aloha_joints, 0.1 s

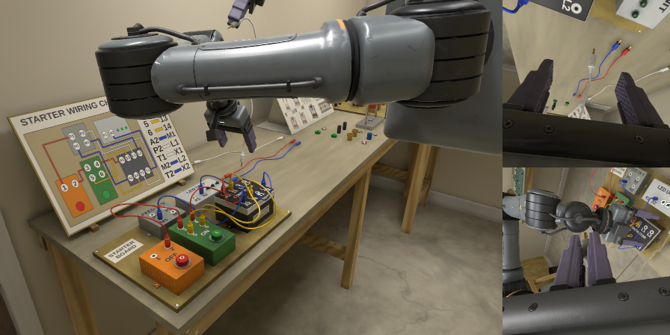R joints 119 53 -94 103 -52 46 -37, 487 -108 1303, 0 77 -64, 43 -58 -69, 10. L joints 84 25 -89 103 -60 1 76, 452 -49 1008, 0 -50 -87, 100 0 0, 75. Torso joints 613. Base. Camera 33 709 1353, 40 -81 -43, -89 -45 0
[1.466, 0.443, -1.558, 1.793, -1.050, 0.023, 1.334, 0.80, 2.068, 0.927, -1.645, 1.805, -0.901, 0.794, -0.648, 0.11, 0.613, 0.000, 0.000, 0.000]

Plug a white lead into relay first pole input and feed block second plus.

[1.454, 0.438, -1.565, 1.785, -1.039, 0.011, 1.323, 0.80, 2.111, 0.910, -1.661, 1.778, -0.903, 0.827, -0.634, 0.00, 0.614, 0.000, 0.000, 0.000]
